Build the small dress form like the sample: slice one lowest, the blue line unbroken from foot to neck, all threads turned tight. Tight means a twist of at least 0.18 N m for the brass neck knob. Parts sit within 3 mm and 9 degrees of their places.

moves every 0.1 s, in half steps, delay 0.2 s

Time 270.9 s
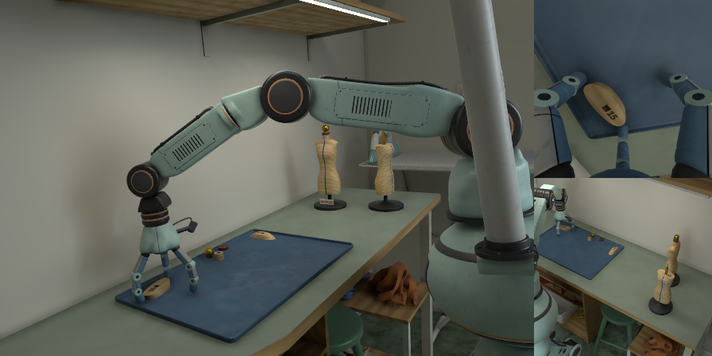C511 R434600473503600499523498403114t500435647i556532647m443533647e511502467

Rt500513500i490494500m510494500
Rm510494500
Rt500499500i501500500m501500500
Rt500498500i499500500m504495500
Rt500501500i497498500m506493500
hold
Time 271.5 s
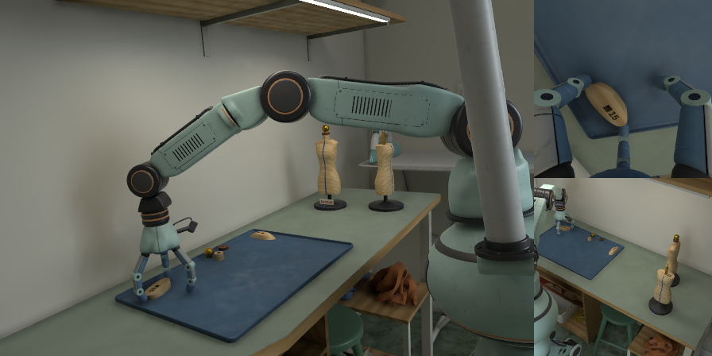C511 R434600473503600499523498403102t500441647i549528647m448532646e511501467

Rt500509500i493496500m508494500
Rt500510500i494497500m508493500
Rt500510500
Rt500508500m507491500
R500498500
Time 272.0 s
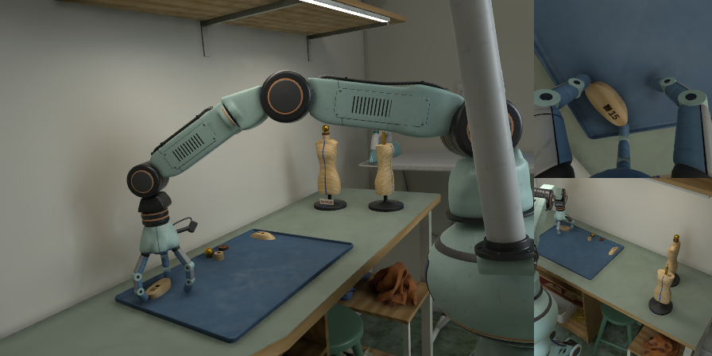C511 R434600473503600499523498403094t500441647i542524647m451531646e511501467

R500484500
R503464498m506489500
R527442494500508500500
R554428490502518499500
R584434489502528499500
R605450491502538499500
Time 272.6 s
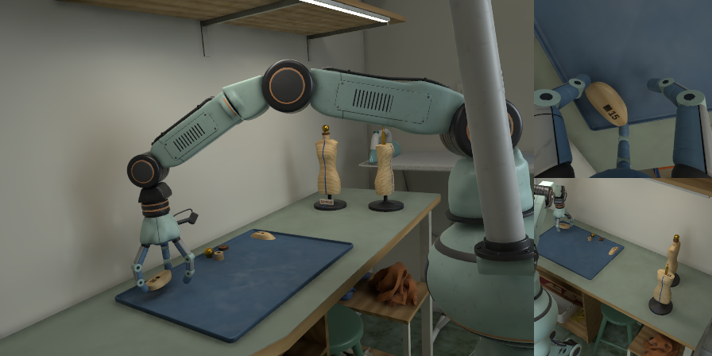C511 R436593472503600499520498402093t500441647i541524647m450530646e513494467

R615460499502544499500
R618466509502548499500
R617470519502550499500
R615470529502550499500
R613470541501552497500
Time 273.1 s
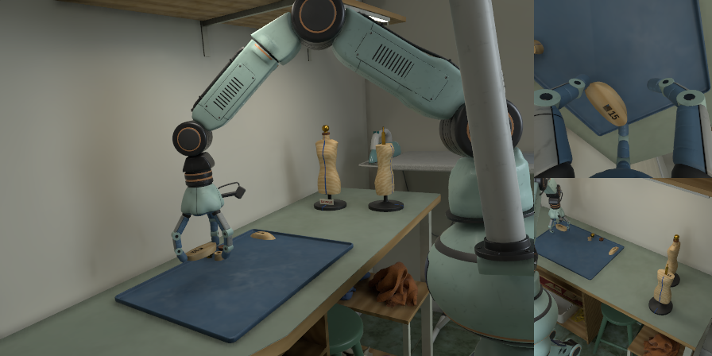C511 R464579472502600500484500401094t500441647i541524647m450530646e531463467

R607470550501554497500
R601472560502556499500
R597470565502556499500
R595470570502556499500
R592470576502556499500
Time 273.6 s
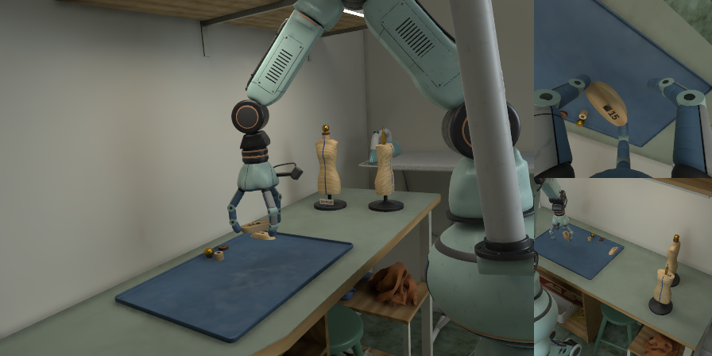C511 R494571483501600500439500421094t500441647i541524647m450530646e552446471

R587470579502556499500
R586468582502558499500
R585468585502558499500
R581468585502558499500
R580470588502558499500
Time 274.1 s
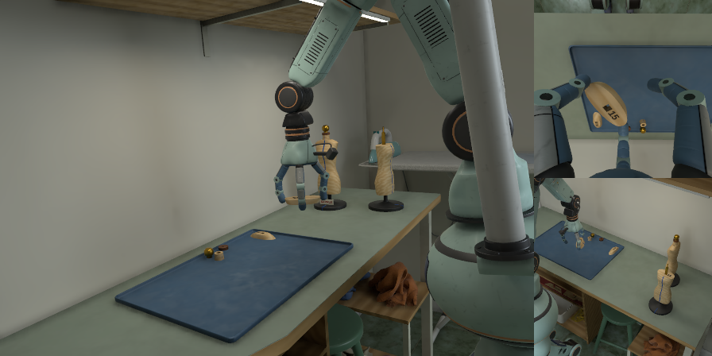C511 R517564502500600500409500458094t500441647i541524647m450530646e571437474

R579468591502558499500
R579468591502558499500
R579468591502556499500
R578466592502556499500
R578468592500554500500
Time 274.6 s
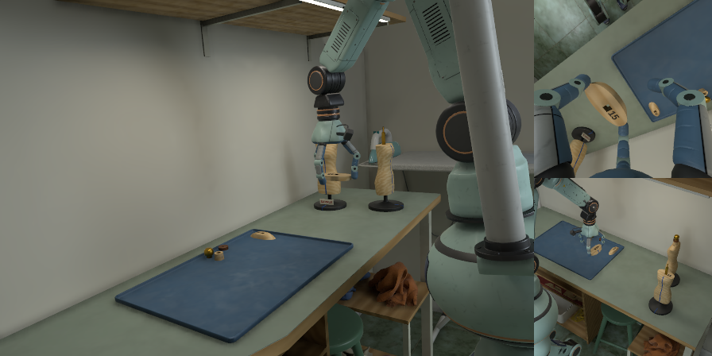C511 R541554528499600500402499517094t500441647i541524647m450530646e580434475

R578468592500554500500
R579466593502554499500
R578466592502552499500
R578464592502552499500
R576464593502550499500
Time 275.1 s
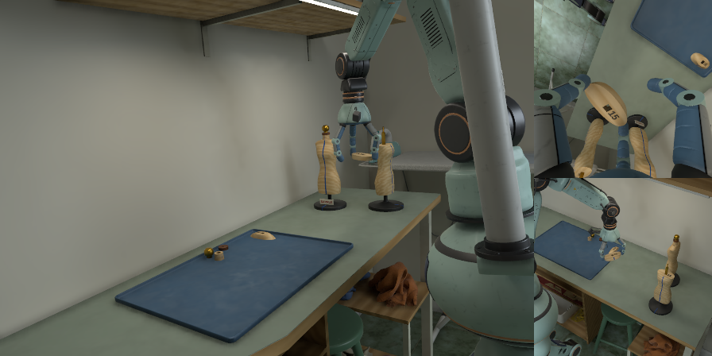C511 R562545552499600500423499564094t500441647i541524647m450530646e584436482

R575466591500546500500
R575466591500546500500
R571466593502544499500
R566468596502542499500
R563468598500540500500
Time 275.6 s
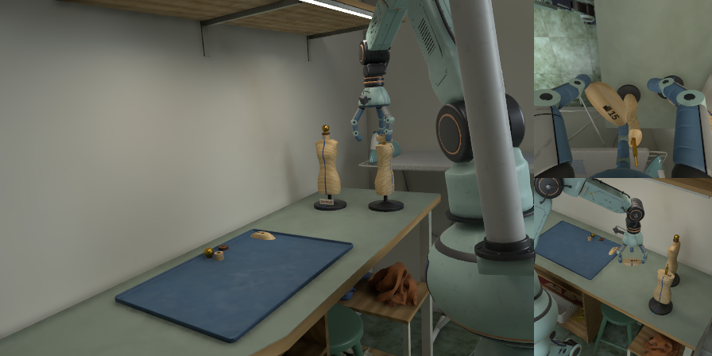C511 R583535577498600500460499592094t500441647i541524647m450530646e588441496

R554470603500538500500
R545474608503536501500
R526480607503532501500
R507488597502528499500
R494496570502520499500
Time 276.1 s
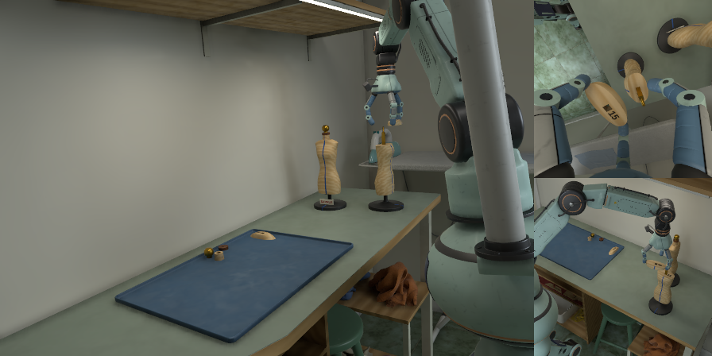C511 R599526605498600501497499600094t500441647i541524647m450530646e596455518

R490500543500510500500
R492500518501504502500
R497500506
hold
hold
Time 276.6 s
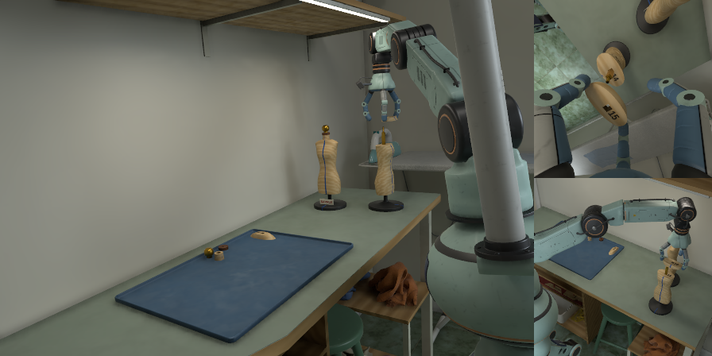C511 R599525621498600501514499599094t500441647i541524647m450530646e599476535

R480506489
R463510480499502503500
R466510480
R482510489500502500500
R494512497
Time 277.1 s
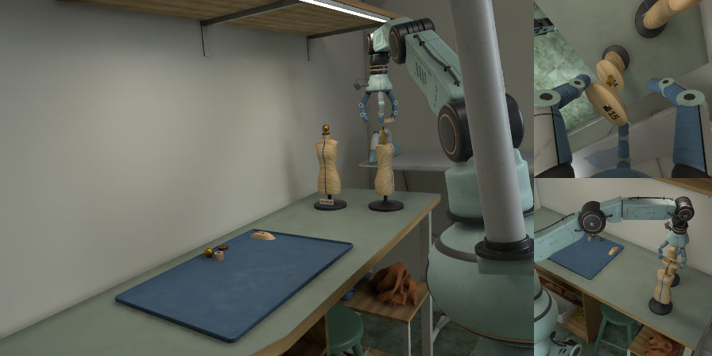C511 R595525619496600501514499599094t500441647i541524647m450530646e597472532

R497518499
R500522500
R500524500
R500526500
R500528500
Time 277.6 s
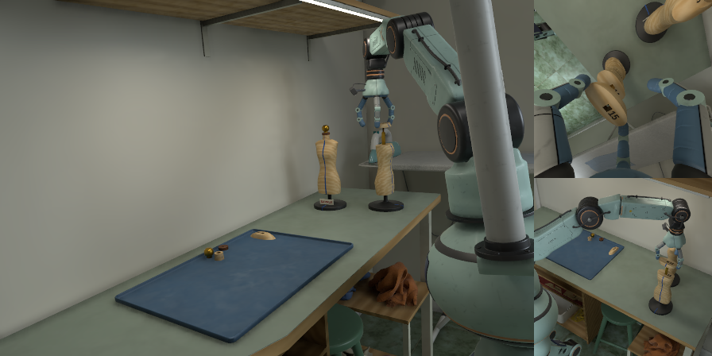C511 R593529618496600501515499599094t500441647i541524647m450530646e595469530

R502530499
R500530500
R500532500
R500534500
R500528500
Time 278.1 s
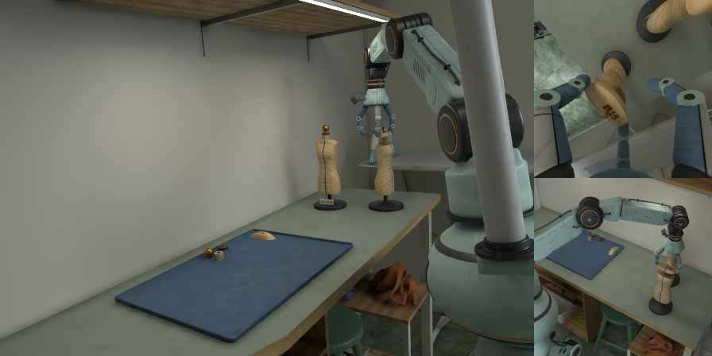C511 R593538618496600501515499599094t500441647i541524647m450530646e595470531

R500520500
R500512500
R500506500
hold
hold
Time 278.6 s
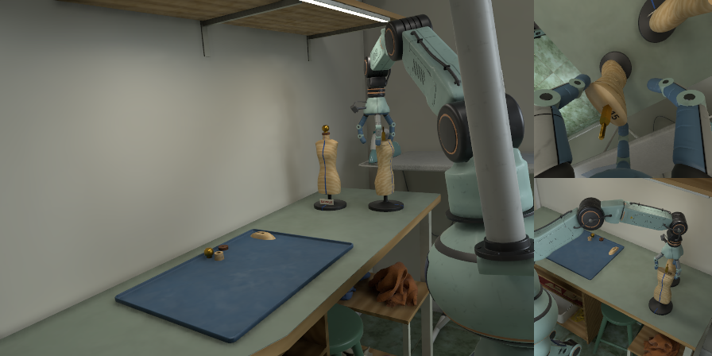C511 R593544618496600501515499599094t500441647i541524647m450530646e595470531

Rm507492500
Rt501502502i504502501m503494502
Rt500496502i513507502m494500503
Rt500485501i524514501m488505502
Rt500479499i525514499m481511499
Rt500485499i516509498
Rt500492499i509505498
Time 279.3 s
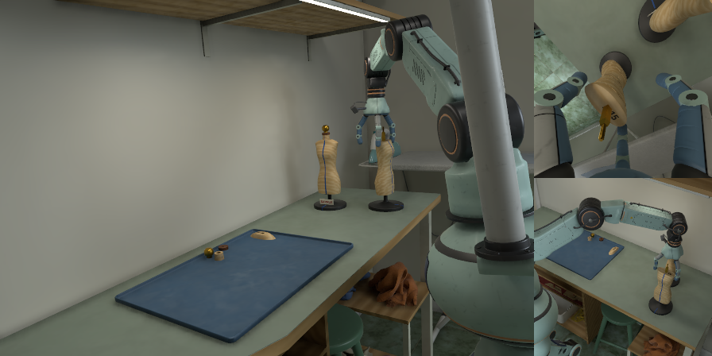C511 R593545618497600501515499599118t500432648i557533649m442532649e595471531

Rt500497500
Rt500497499i503502499
Rt500497499
R500498500t500505500i495497500m505497500
R497490502t500513500i490494500m510494500
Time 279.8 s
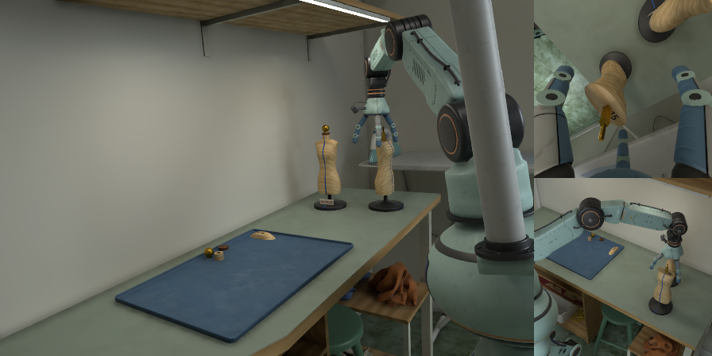C511 R593545618496600501515499599142t500418647i571541647m430541647e595470531

R492480507i490494500m510494500
R485462511t500510499i491495499m509495499
R483446507t500506500i491495500m509495500
R496452472500496500500t500505500i490494500m510495500
R511468431501494502500t500505500i490494500m510494500
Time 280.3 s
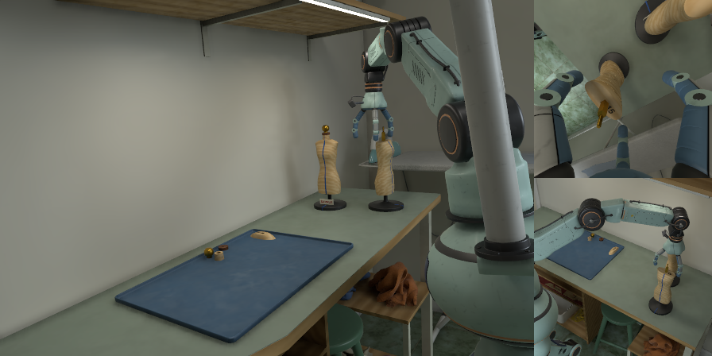C511 R591540619496600501515499599121t500431647i560534647m441534647e594472532

R521492403501492502500t500506500i490494500m510494500
R517516393501490502500t500508500i490494500m510494500
R504536399501488502500t500508500i496498500m504498500
R489550405501486502500t500509500i496498500m504498500
R464560424500486500500t500509500
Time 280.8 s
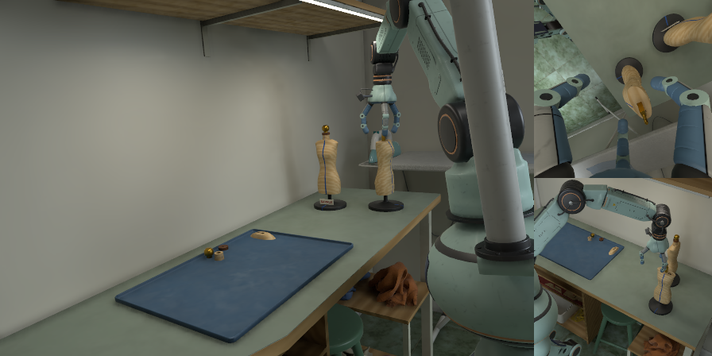C511 R593535598495600503508497600090t500442647i544525647m456525647e593453515

R440568444502486499500t500498500
R421568471503486501500t500502500i492495499m508495499
R412564491501484502500i498499500m502499500
R407560502502484503500t500507499i495497499m505497499
R406556510504482502500t500501500i502501500m498501500
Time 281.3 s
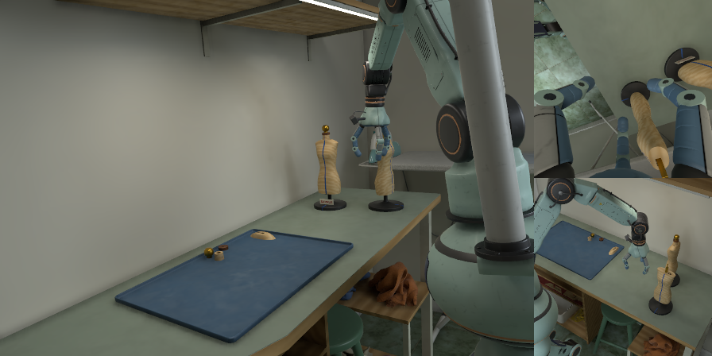C511 R579552583494600505494495600078t500448647i539522646m461522646e588446505

R404554513505482501500t500502500i503502500m497502500
R403550516505482501500t500501500
R402546517505480504500
R400544518505480504500
R399540516505480501500
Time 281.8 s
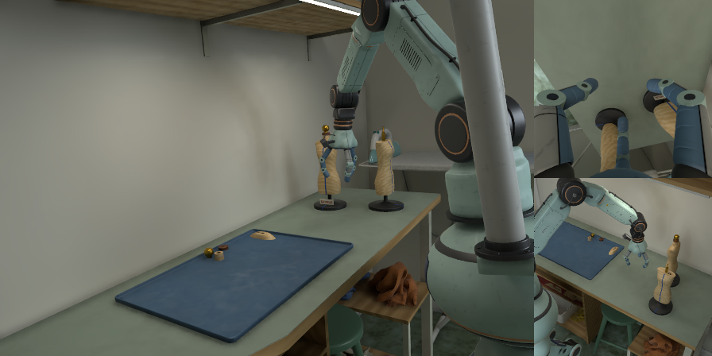C511 R552567586492599507477491597078t500452647i540523646m460523646e577454512

R397538513507478500500
R397534508508478502500
R396528504506478503500
R393518494506478503500
R394510480507478500500
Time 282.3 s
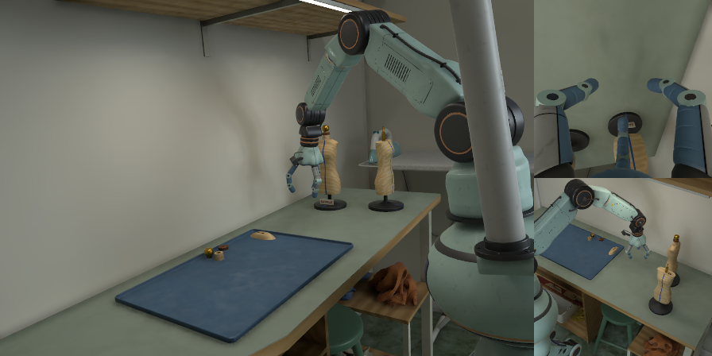C511 R527577589490599510460487591078t500453646i541524646m459524646e564466518

R400498463507480500500
R406490448506480503500
R414484434506480503500
R425488425505480501500
R433504428504482500500
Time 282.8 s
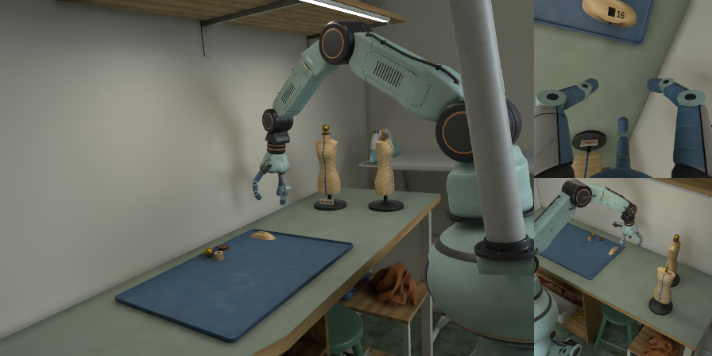C511 R496578580486598514441480579078t500453646i541524646m459524646e551472514

R443518436504486500500
R461526460503490501500
R480522481502494499500
R493514495
hold
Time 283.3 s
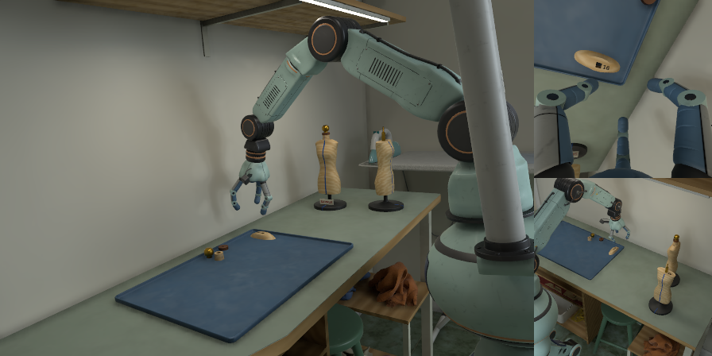C511 R481581564484597516431478569078t500453646i541524646m459524646e544471506

R500500500
hold
R501504502
R500528507
R500552512
R500556509
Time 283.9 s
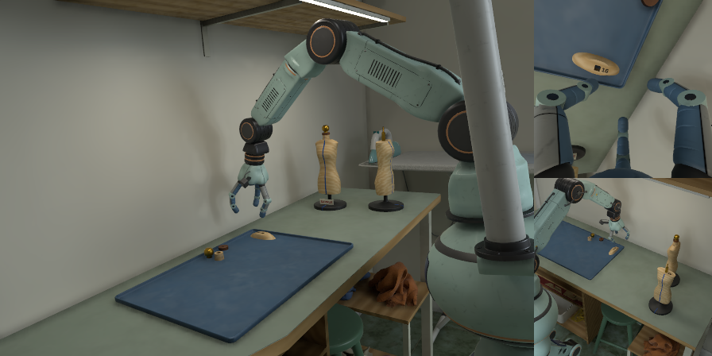C511 R480583564484597516431478569078t500453646i541524646m459524646e543472506

R500548504
R500534500
R500520500
R500510500
R499510498
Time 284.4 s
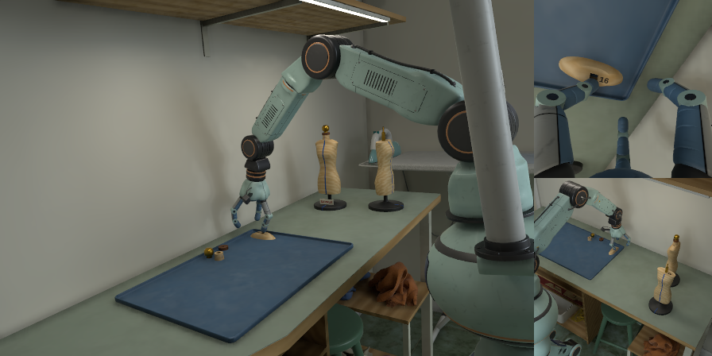C511 R480595566485598516431478569078t500453646i541524646m459524646e539480510

R495510496t500499501
R492510491t500498501
R487508482502500503500
R484508477
R484506477t500497501
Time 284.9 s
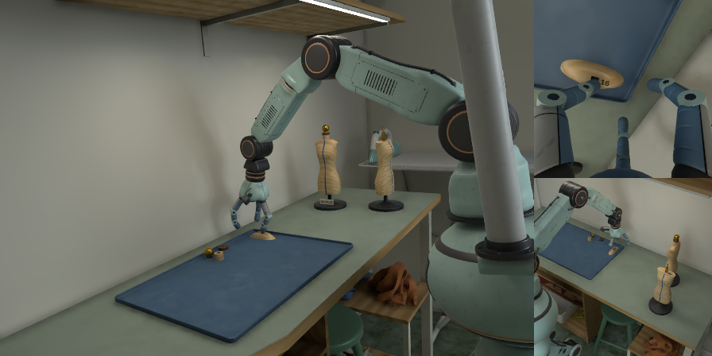C511 R480596564485598515430479569076t500456646i541524646m459524646e539480509

R486502476
R485502474
R486502476t500497501
R491496484
R496488493t500496500
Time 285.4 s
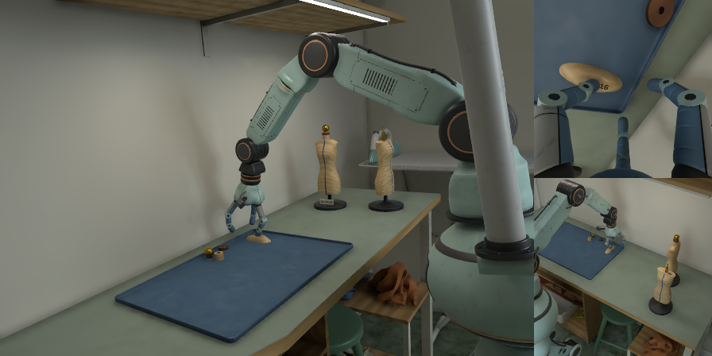C511 R476596559484597516431478568077t500454647i541524646m459524646e537479506

R499476498t500497500
R500468500t500500499
R500478500t500502499
Rt500502500
hold
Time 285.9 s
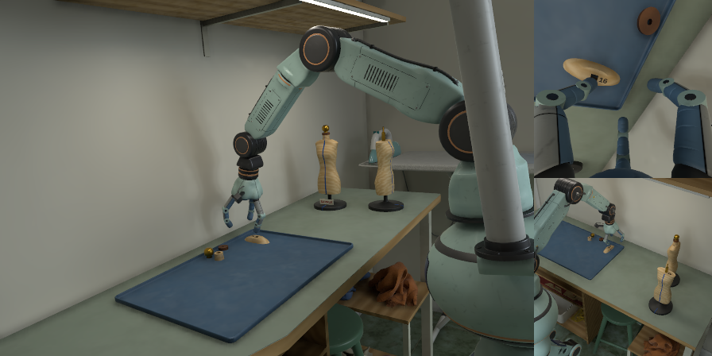C511 R475591556484597516431477569079t500451647i541524646m459524646e538476504

hold
R502496496498498497500
R506492494494498494500
R507494492491496489500
R507498492486494483500
R505498493483492478500
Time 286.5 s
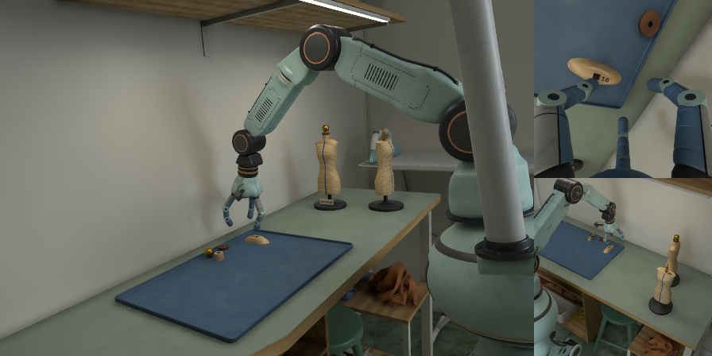C511 R476590556486598514430480568078t500453647i541524646m459524646e538475504

R506500494482492476500
R505498493480492477500
R507498492481492479500
R507500492482492480500
R505504493483494482500t500505497i495497497m505497497
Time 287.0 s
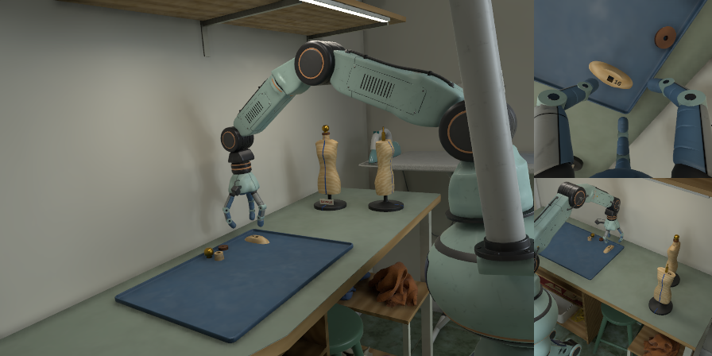C511 R478589553503600500424502565078t500453647i541524646m459524646e534485507

R504506495488496486500t500511492i490494490m510494490
R502506499492496493500t500512489i489494488m511493488
R502502499496498498500t500508492i495497494m504497494
Rt500503496i497498495m503498495
hold
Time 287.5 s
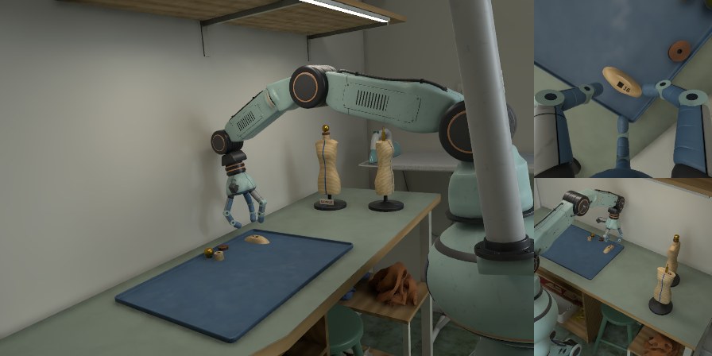C511 R480590551519597485422524558057t500463640i531518638m469518638e531497510

hold
Rt500501498
R502504496t500502499i499499499m501500499
R520526482500506500500t500501501i496498498m504498498
R537548468500510500500t500500499i500501500m500501500
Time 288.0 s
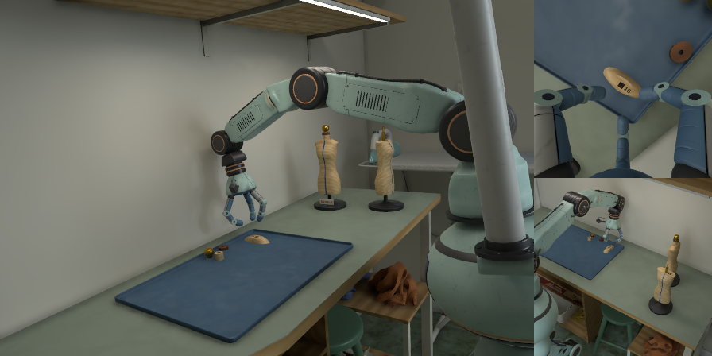C511 R480590551520597485422525558050t500466636i528516633m472516634e531497510

R534552471t500500499i501501501m499501501
R521544484t500500498i502501501m498501501
R508536493
R501526497
R500514500
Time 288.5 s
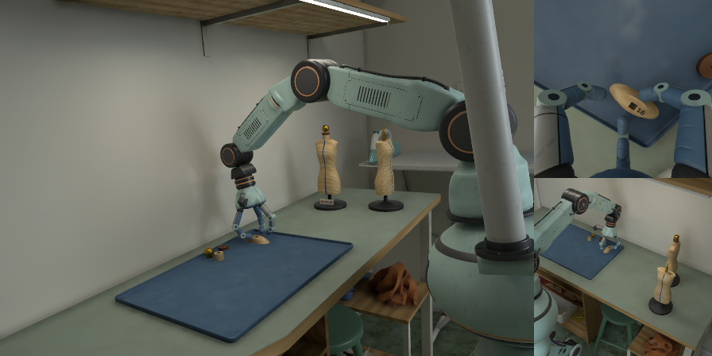C511 R486599546519597484425524561048t500467634i527516633m473516633e532493509

R502508499
hold
Rt500506499i495498500m505498500
Rt500501500i499500500m501500500
Rt500503499i496498499m504498499
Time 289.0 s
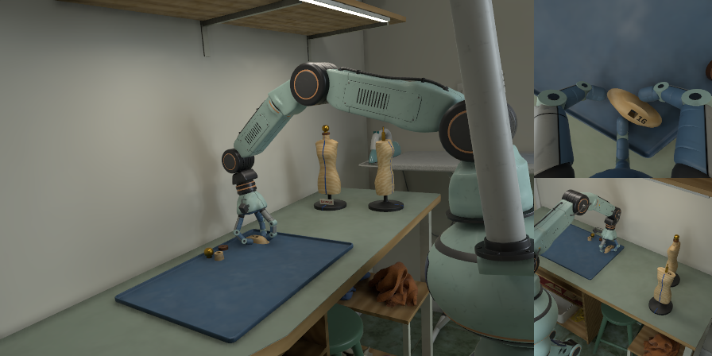C511 R486604545519597485425524561048t500467633i528515632m472515632e531495510

Rt500504498i493497498m507497498
hold
hold
hold
hold
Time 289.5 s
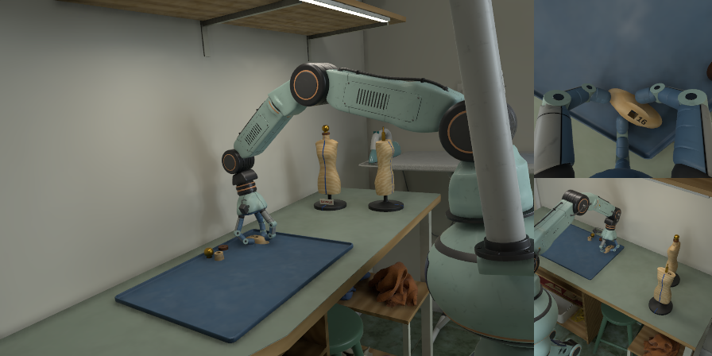C511 R486604545519597485425524561038t500474631i524513631m476513631e531495510

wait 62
R502488499
R504470502
R514444513500504500500
R531428526500510500500
R550428543503518501500t500502500i497499500m503499500
R568440558503524501500i498499500m502499500
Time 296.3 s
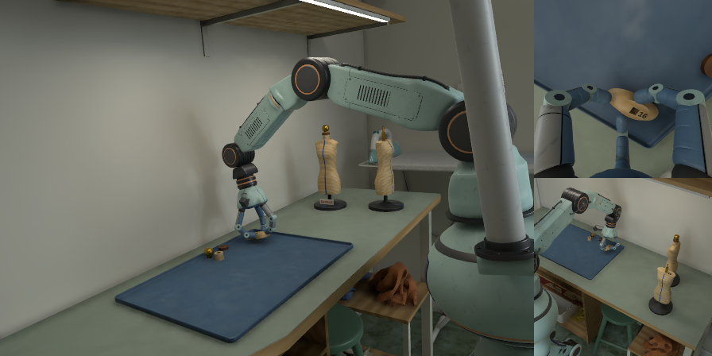C511 R488597546519597484426524562034t500474631i521512631m479512631e533490509

R576450565503528501500t500503501i498499502m502499502
R576456565504532500500t500503501i499499502
R579458566504534500500t500500501i500500501m500500501
R581456565503534501500t500503499i497498498m503498498
R580456563503534501500t500501500i499500500m501500500
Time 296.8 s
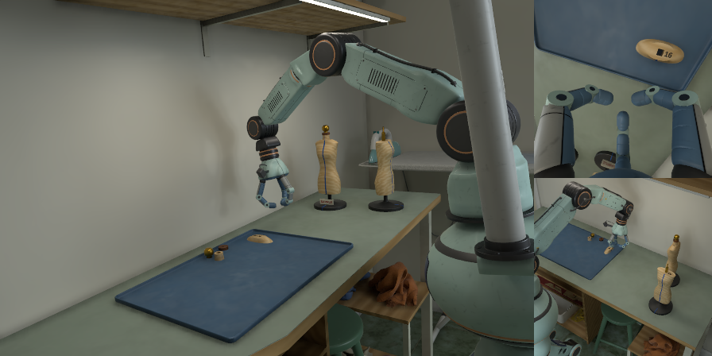C511 R506581561514598483442521579027t500477632i518511632m482511632e546477514

R580452563503534501500t500503499i497498499m503498499
R578450559503536501500t500499501i502501502m498501502
R578446557501538502500t500501500i498499500m501499500
R578444552501536502500t500500501i501501501m498501501
R578440552501536502500
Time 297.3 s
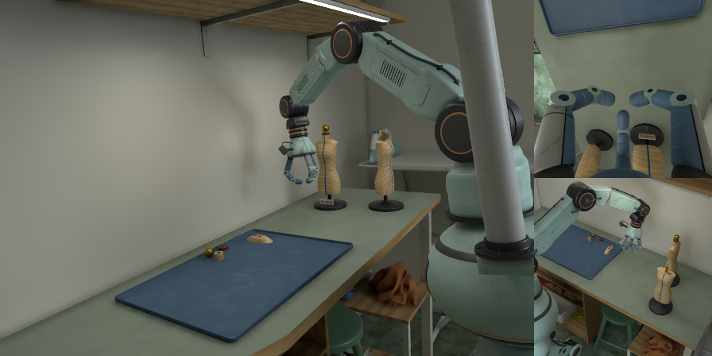C511 R527568579506598483471518594023t500479632i516509631m484509631e560471520

R576438549500536500500
R579438545500536500500
R579436542498536501500
R578434540498536501500
R581436537497534499500
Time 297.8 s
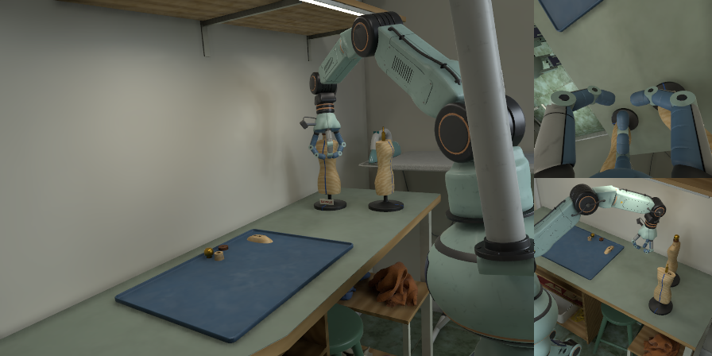C511 R549552593498598482505518598025t500479632i517510632m482510632e574467524

R583438536496532500500
R586442534496532500500
R590446529496530500500
R595454526496530500500
R599466524497528499500
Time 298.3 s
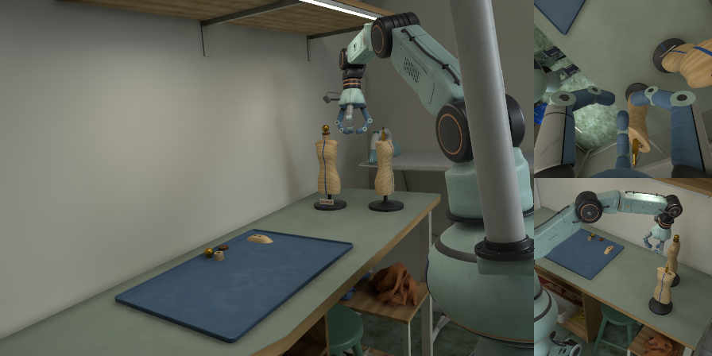C511 R571534603491598481536521591025t500479632i517510632m482510632e587469529

R598486518497524499500
R588502509497518502500
R562508504498512501500
R538510502499508498500
R516506500499504498500
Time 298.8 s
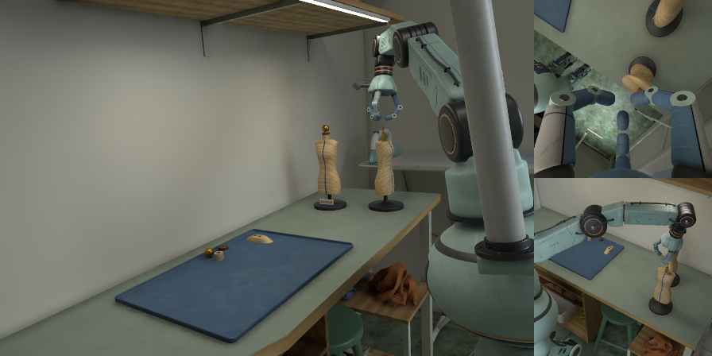C511 R597527609485597480556525579025t500479632i517510632m482510632e601476535

hold
hold
hold
R488494495
R475492489
